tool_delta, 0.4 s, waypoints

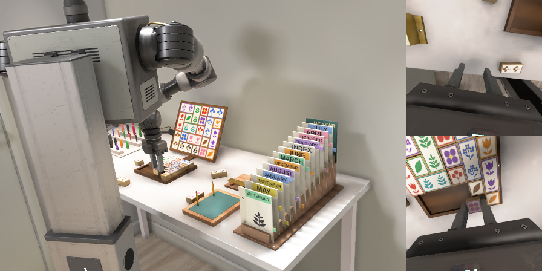R -251 603 1367, 0 100 0, 72 0 -69, 30. L -479 570 1432, 0 100 0, 64 0 -76, 44. Base. Camera 1452, -4 33 94, 99 11 0

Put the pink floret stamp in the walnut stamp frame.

R501500516500500500492 B500500500
